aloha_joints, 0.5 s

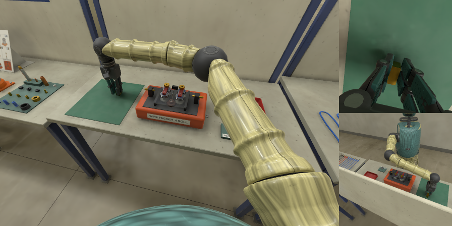R joints 98 2 81 64 101 86 -99, 856 192 41, 0 0 -100, 36 93 0, 19. Torso joints 501. Base. Head -7 44. Camera 132 -11 533, 71 -9 -70, -13 -99 0
[1.716, 0.039, 1.416, 1.110, 1.763, 1.505, -1.721, 0.17, 0.501, 0.000, 0.000, 0.000, -0.129, 0.770]

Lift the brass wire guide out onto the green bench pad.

[1.715, 0.039, 1.416, 1.107, 1.764, 1.506, -1.724, 0.26, 0.501, 0.000, 0.000, 0.000, -0.129, 0.770]
